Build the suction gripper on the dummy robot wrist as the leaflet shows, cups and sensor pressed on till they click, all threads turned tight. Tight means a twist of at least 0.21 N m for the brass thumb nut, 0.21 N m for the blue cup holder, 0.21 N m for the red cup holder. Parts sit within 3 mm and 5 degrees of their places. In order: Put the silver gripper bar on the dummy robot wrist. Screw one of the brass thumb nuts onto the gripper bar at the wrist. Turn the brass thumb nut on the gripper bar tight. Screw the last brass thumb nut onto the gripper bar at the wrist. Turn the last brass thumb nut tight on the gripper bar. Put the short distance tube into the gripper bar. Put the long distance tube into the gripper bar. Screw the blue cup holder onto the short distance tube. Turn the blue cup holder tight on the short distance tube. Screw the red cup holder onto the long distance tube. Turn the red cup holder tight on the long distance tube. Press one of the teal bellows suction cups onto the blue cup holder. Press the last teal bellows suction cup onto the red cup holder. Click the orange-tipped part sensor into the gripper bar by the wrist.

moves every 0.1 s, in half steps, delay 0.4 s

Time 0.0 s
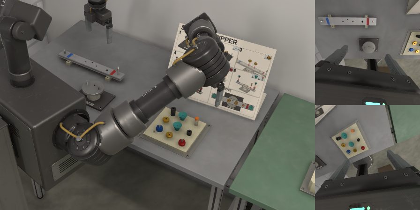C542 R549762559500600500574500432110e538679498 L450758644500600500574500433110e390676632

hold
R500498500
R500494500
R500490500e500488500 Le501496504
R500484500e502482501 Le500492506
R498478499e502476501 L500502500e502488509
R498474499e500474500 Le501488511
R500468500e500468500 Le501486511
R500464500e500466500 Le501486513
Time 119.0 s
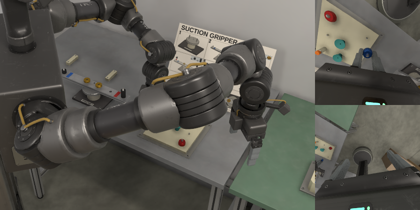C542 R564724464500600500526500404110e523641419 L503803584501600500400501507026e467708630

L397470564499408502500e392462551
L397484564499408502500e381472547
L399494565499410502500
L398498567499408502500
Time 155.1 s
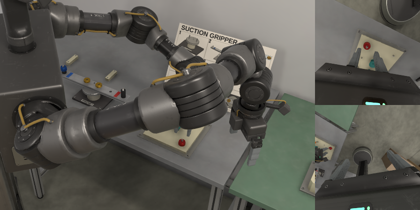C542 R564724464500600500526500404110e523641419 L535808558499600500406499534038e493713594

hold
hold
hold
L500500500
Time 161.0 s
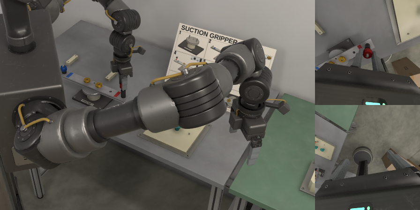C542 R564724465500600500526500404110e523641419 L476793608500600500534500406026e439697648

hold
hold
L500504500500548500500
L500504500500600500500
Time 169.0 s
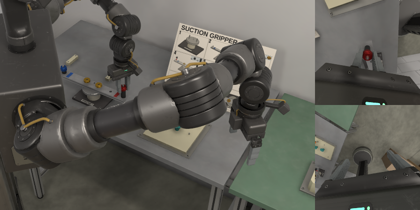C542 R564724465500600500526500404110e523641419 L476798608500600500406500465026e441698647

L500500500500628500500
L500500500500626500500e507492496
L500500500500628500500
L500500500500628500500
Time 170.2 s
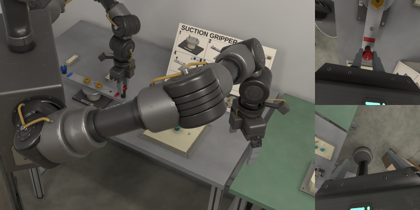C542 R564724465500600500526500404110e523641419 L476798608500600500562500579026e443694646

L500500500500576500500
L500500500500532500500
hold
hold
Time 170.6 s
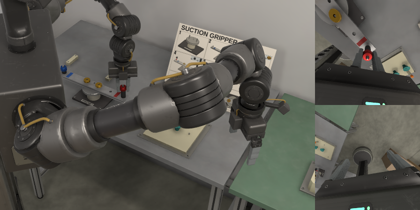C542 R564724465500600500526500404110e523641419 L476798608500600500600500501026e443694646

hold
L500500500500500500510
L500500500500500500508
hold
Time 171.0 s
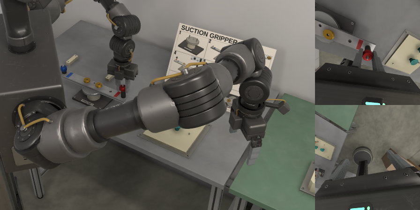C542 R564724465500600500526500404110e523641419 L476798608500600500594500467026e443694647

hold
L500500500500474500500
L500500500500426500500
L500500500500390500500
L501498498500374500500e500500500
L500498500500374500500
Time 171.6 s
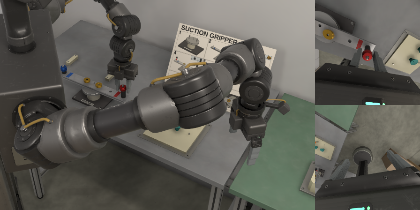C542 R564724465500600500526500404110e523641419 L476798608500600500594500467034e443694647

L501500498500374500500
L500500500500374500500
L500500500500372500500
L500500500500374500500e500500500
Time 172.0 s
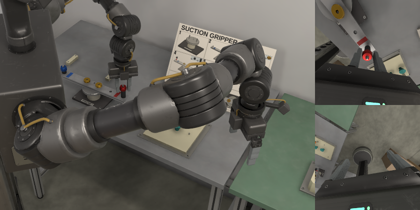C542 R564724465500600500526500404110e523641419 L476798608500600500594500533034e442695647

L498500499500372500500
L500500500502372501500
L500500500499374502500
L500500500500376500500
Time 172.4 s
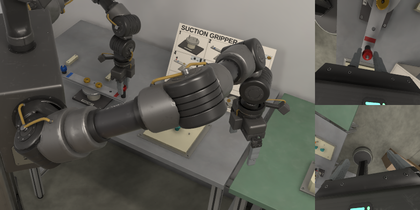C542 R564724465500600500526500404110e523641419 L476798608500600500522500597034e441697647

L500500500500374500500e501504498
L500500500500372500500
L500498500500374500500
L498500499500374500500
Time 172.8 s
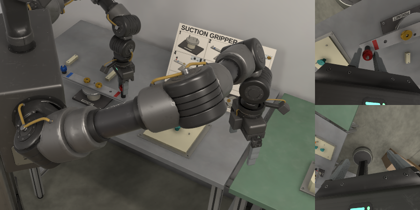C542 R564724464500600500526500404110e523641419 L476798608500600500446500584034e441698647

L500500500501374502500e505504497
L500500500499374502500
L501500498500374500500
L498500499500372500500e496504501
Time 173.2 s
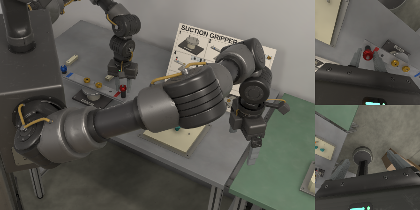C542 R564724465500600500526500404110e523641419 L476798608500600500401500511034e440699647

L500498500500374500500
L500498500500374500500
L500500500500374500500
L500500500500400500466e501504498
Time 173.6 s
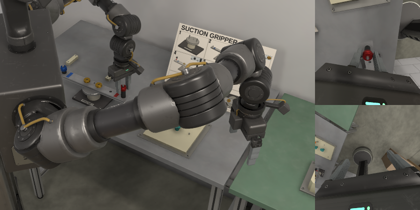C542 R564724465500600500526500404110e523641419 L476798608500600500438500421034e439701647

L500500500500448500500
hold
hold
hold
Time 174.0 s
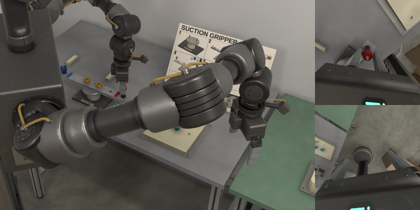C542 R564724465500600500526500404110e523641419 L476798608500600500522500402034e438702647

hold
hold
hold
L501500498500550500500
L501500498500600500500
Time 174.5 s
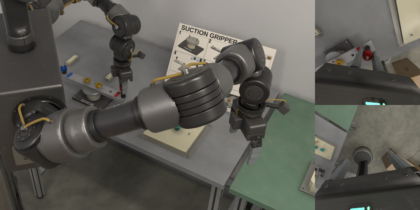C542 R564724465500600500526500404110e523641419 L476798608500600500534500406027e439702647

L500500500500624500500e507492498
L500500500500624500500
L500500500500626500500
L500500500500626500500
L500500500500628500500e504494499
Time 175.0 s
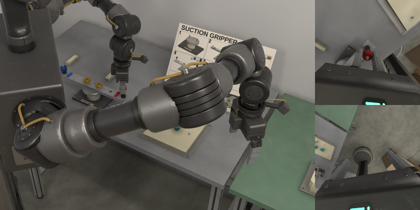C542 R564724465500600500526500404110e523641419 L476798608500600500479500402027e439701647

L500500500500628500500
L500500500500626500500e506488500
L500500500500624500500
L502500501500626500500
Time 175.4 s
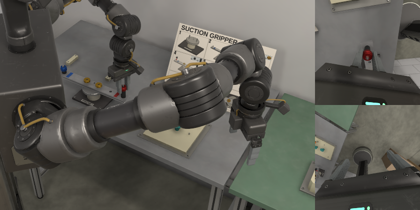C542 R564724465500600500526500404110e523641419 L476798608500600500416500445027e439701647

L502500501500626500500
L502500501500628500500e504494499
L502500501500628500500
L502500501500626500500
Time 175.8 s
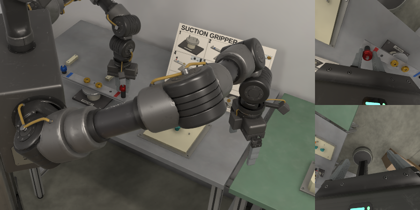C542 R564724465500600500526500404110e523641419 L476798608500600500405500532027e441699647

L502500501500626500500e507492498
L502500501500626500500
L502500499500626500500
L502500499500626500500e507492498
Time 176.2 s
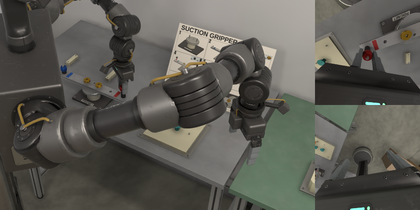C542 R564724465500600500526500404110e523641419 L476798608500600500477500597027e441698647

L502500499500628500500
L502500499500628500500
L502500499500626500500
L501500498500626500500e507490498
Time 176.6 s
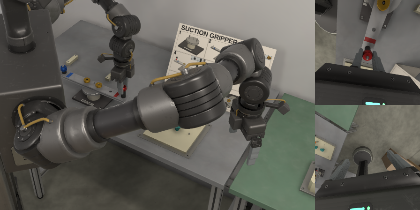C542 R564724465500600500526500404110e523641419 L476798608500600500552500585027e442697647

L501500498500620500500
L501500498500578500500
hold
L501500498500506500500
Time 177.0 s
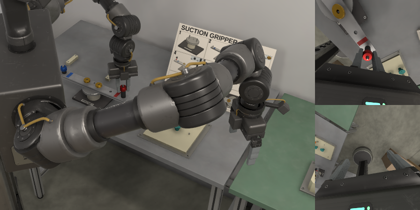C542 R564724465500600500526500404110e523641419 L476798608500600500600500501027e443695647

hold
hold
L501500498500498500510
L501500498500498500507
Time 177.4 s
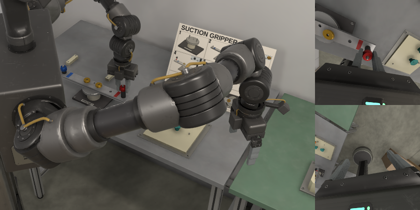C542 R564724465500600500526500404110e523641419 L476798608500600500594500467027e443694647

hold
hold
L498500499499472502500
L498500499499424502500
L498500501500388500500
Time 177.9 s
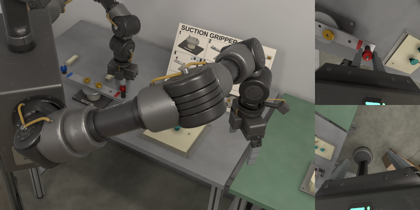C542 R564724465500600500526500404110e523641419 L476798608500600500594500467034e443694646

L500500500501376498500e496504501
L500500500500374500500
L501500498500374500500
L500500500500374500500
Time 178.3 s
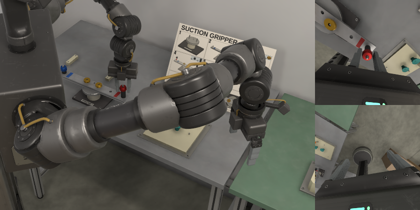C542 R564724464500600500526500404110e523641419 L476798608500600500600500500034e443695646

L500500500500374500500e498504499
L500500500500374500500
L500500500500374500500
L500500500502372501500
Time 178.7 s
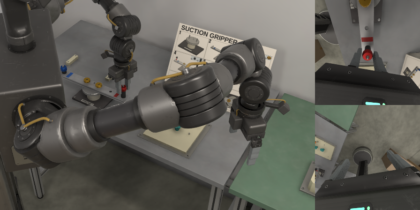C542 R564724465500600500526500404110e523641419 L476798608500600500562500578034e442696647

L500498500502372501500e502500501
L500500500500374500500
L500500500500374500500
L500500500500374500500
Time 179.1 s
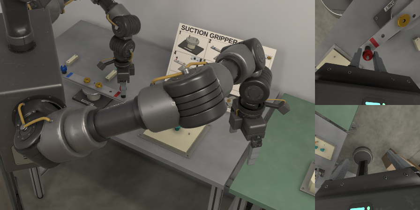C542 R564724465500600500526500404110e523641419 L476798608500600500478500598034e441698647

L500500500500372500500
L498500499500372500500e498504499
L498500499500372500500
L500500500500376500500
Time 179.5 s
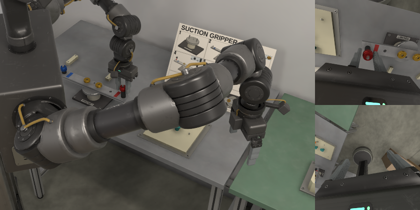C542 R564724464500600500526500404110e523641419 L476798608500600500410500543034e441699647

L500500500499374502500e500502500
L500498500500374500500
L500498500500374500500
L500500500500372500500
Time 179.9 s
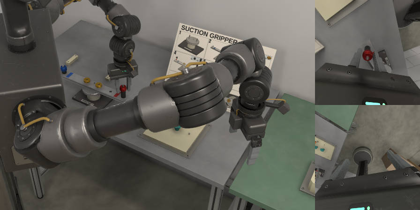C542 R564724465500600500526500404110e523641419 L476798608500600500416500446034e439701647

L500500500500374500500e501506498
L500500500500402500466
L501500498500450500500
hold
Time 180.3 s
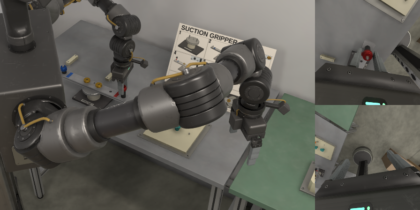C542 R564724465500600500526500404110e523641419 L476798608500600500490500400034e439702647

L500500500500498500500
hold
hold
L501500498500550500500
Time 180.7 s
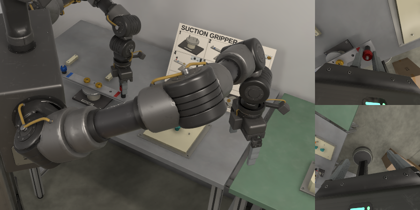C542 R564724465500600500526500404110e523641419 L476798608500600500534500406027e439702647

L501500498500600500500e506490500
L500500500500626500500
L500500500500628500500
L500500500500626500500
L500500500500624500500
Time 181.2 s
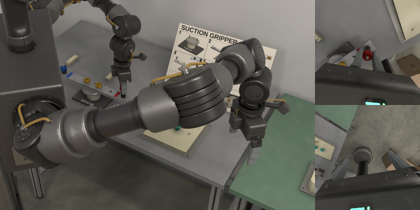C542 R564724465500600500526500404110e523641419 L476798608500600500502500400027e439702647

L500500500500626500500e506488500
L500500500500628500500
L500500500500626500500
L500500500500626500500
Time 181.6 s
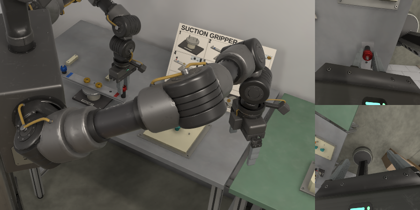C542 R564724464500600500526500404110e523641419 L476798608500600500423500436027e439701647

L502500501500628500500
L502500501500628500500e506488500
L502500501500626500500
L502500501500626500500
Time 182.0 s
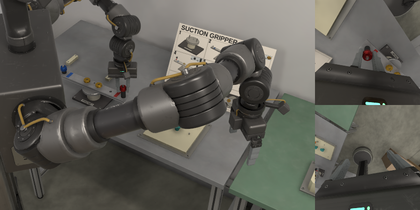C542 R564724465500600500526500404110e523641419 L476798608500600500402500520027e440699647

L502500501500626500500
L502500501500626500500
L502500501500626500500e507492498
L502500499500626500500
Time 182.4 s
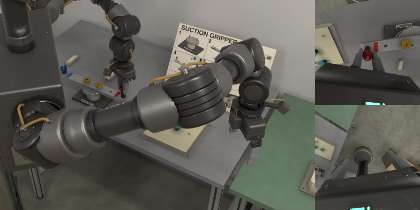C542 R564724465500600500526500404110e523641419 L476798608500600500456500590027e441698647

L502500499500626500500
L502500499500628500500e507492498
L502500499500626500500
L502500499500626500500
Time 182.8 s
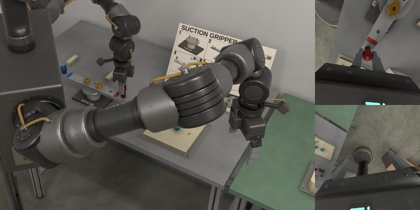C542 R564724465500600500526500404110e523641419 L476798608500600500532500595027e441697647

L501500498500628500500
L501500498500620500500e506488500
L501500498500576500500
hold
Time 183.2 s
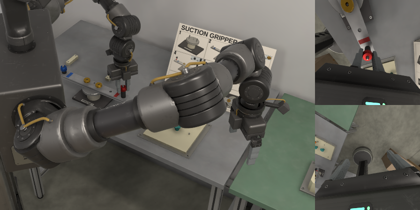C542 R564724465500600500526500404110e523641419 L476798608500600500594500534027e442696647

hold
L501500498500500500500
hold
hold
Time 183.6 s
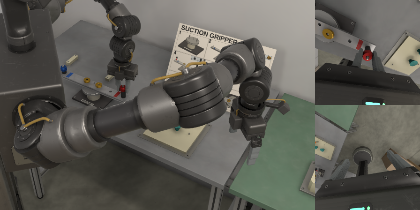C542 R564724465500600500526500404110e523641419 L476798608500600500595500468027e443694646

L501500498500500500510
L501500498500500500508
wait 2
L500500500500472500500
L500500500500424500500
L498500501500390500500
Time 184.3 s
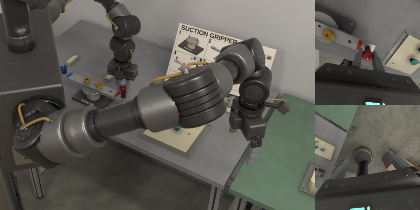C542 R564724465500600500526500404110e523641419 L476798608500600500594500467035e444694646

L498500501500376500500
L500500500500374500500e498502501
L501500498500372500500
L501498498500374500500
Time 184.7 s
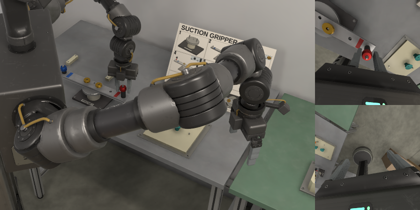C542 R564724464500600500526500404110e523641419 L476798608500600500599500490035e443695646

L500500500500374500500
L499500502500374500500e498504499
L500500500500374500500
L500500500500374500500
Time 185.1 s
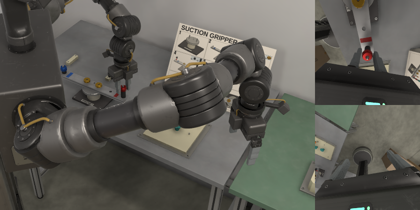C542 R564724465500600500526500404110e523641419 L476798608500600500562500578035e442697647

L500500500499374502500
L500500500500374500500e498504499
L498500499502374501500
L498500499502372501500
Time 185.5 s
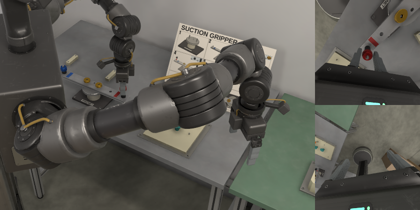C542 R564724465500600500526500404110e523641419 L476798608500600500477500597035e441698647

L500500500500374500500
L500498500500374500500e498504499
L500500500500374500500
L500500500500374500500
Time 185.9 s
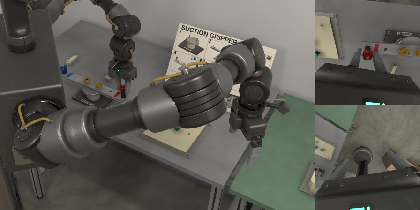C542 R564724465500600500526500404110e523641419 L476799608500600500410500543035e440699647

L500500500500374500500e498502501
L500498500500374500500
L501500498500374500500
L498500499500374500500
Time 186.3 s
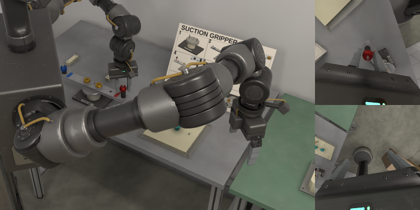C542 R564724465500600500526500404110e523641419 L476799608500600500410500456035e439701647

L498500499500374500500e498502501
L500500500500400500466
L502500499500448500500
hold
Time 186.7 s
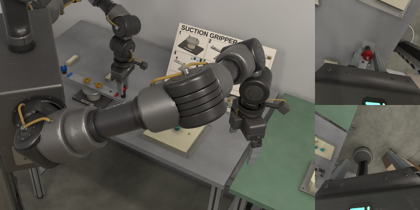C542 R564724465500600500526500404110e523641419 L476798608500600500479500402035e439702647

hold
hold
hold
L500500500498550499500
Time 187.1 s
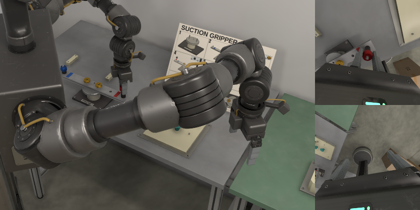C542 R564724465500600500526500404110e523641419 L476798608500600501534500406027e439702647

L500500500498600499500
L500500500500622500500e504492499
L500500500500626500500
L500500500500626500500
L500500500500626500500
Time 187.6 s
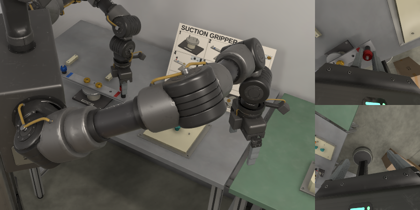C542 R564724465500600500526500404110e523641419 L476798608500600500512500401026e439702647

L500500500500626500500e504492499
L500500500500626500500
L500500500500626500500
L500500500500628500500
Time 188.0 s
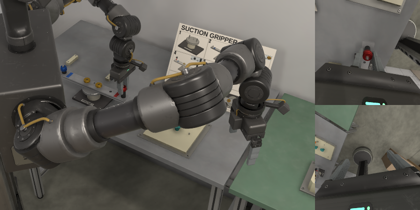C542 R564724465500600500526500404110e523641419 L476799608500600500431500428026e439701647

L500500500500628500500e506488500
L502500501500626500500
L502500501500626500500
L502500501500628500500
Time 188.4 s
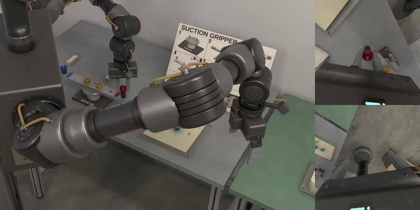C542 R564724465500600500526500404110e523641419 L476799608500600500400500510026e440700647

L502500501500626500500
L502500501500628500500e509490496
L502500501500628500500
L502500501500628500500
